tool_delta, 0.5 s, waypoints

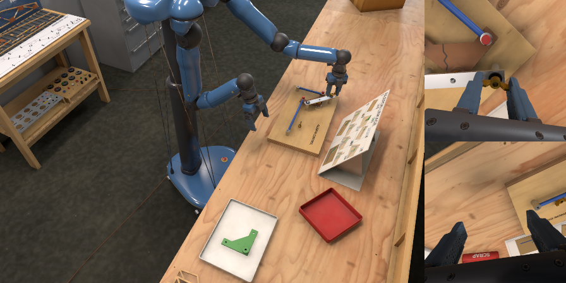R 183 1118 1129, 32 94 -14, 63 -10 77, 94. L 599 1182 1393, 0 100 0, 100 0 8, 39. Base. Camera 1286, -3 74 67, 100 3 0

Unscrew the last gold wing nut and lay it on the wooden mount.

R500500500500501499500 L500500500500500401491
